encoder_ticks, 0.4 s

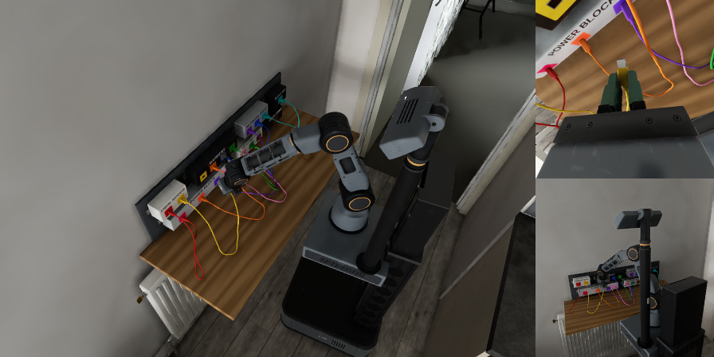R joints -27 16 108 -31 46 78, 507 150 1056, 38 -22 -90, -52 -86 -1, 14. Torso joints 528. Base. Camera 32 859 2099, 26 -59 -76, -91 -40 0
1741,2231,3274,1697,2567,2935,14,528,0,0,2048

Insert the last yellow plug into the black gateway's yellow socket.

1801,2231,3228,1789,2512,2632,0,528,0,0,2048
